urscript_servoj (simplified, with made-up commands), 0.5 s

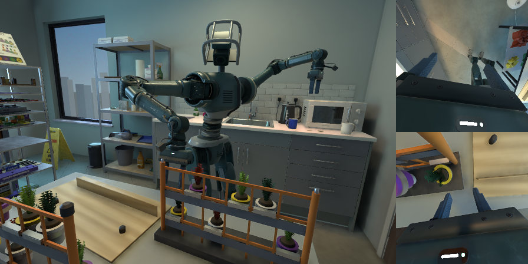R joints 84 110 -110 119 66 -65 81, 251 -529 153, 7 -19 -98, -90 -44 2, 50. L joints -21 125 33 89 122 -97 18, 419 405 485, 0 0 -100, 0 -100 0, 110. Torso joints 483. Base. Camera 759 -928 482, -68 70 -22, 71 70 3
right: servoj([1.4673, 1.9113, -1.9255, 2.0815, 1.1515, -1.1361, 1.4089])
right: rq_move(139)
left: servoj([-0.3659, 2.1732, 0.5788, 1.5587, 2.1321, -1.6986, 0.3085])
left: rq_move(0)
set_torso([0.483])
set_base([0.000, 0.000, 0.0000])

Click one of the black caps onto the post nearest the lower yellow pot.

right: servoj([1.4913, 1.9029, -2.0513, 1.5470, 1.5753, -0.9876, 0.8130])
left: servoj([-0.3667, 2.1730, 0.5808, 1.5587, 2.1309, -1.6997, 0.3094])
set_base([0.000, 0.000, -0.0002])
